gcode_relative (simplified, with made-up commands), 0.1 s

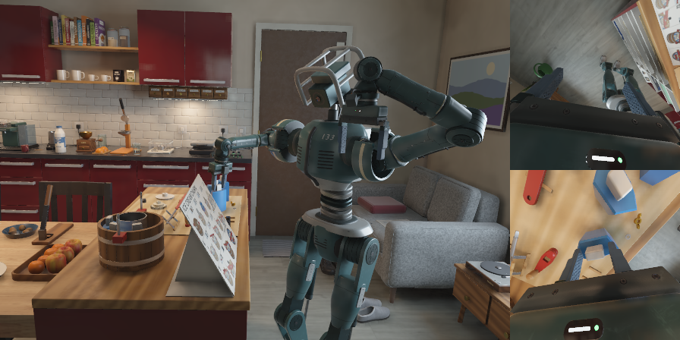R 193 -525 129, 2 -13 -99, -99 -13 -1, 47. L 323 339 424, 0 0 -100, 0 -100 0, 110. Base. Camera 1154 917 564, -62 -76 -20, -78 63 3

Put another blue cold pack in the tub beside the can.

T1 G91 G1 X-0.4 Y-0.3 Z0.3 A0.0 B0.0 C0.0 S15.5
